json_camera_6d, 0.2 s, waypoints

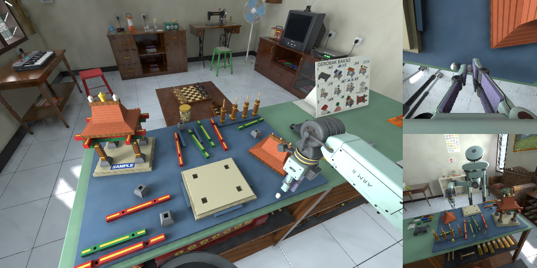R 298 178 580, 0 75 66, 86 -34 39, 11. Base. Camera 567, 0 -75 -66
{"arm": {"position": [0.298, 0.178, 0.580], "rotation": [-0.513, -0.567, 0.644, 0.858, -0.337, 0.387], "gripper": 0.011}, "base": [0.000, 0.000, 0.000]}

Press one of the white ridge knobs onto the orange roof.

{"arm": {"position": [0.305, 0.138, 0.575], "rotation": [-0.565, -0.545, 0.619, 0.825, -0.371, 0.426], "gripper": 0.000}, "base": [0.000, 0.000, 0.000]}
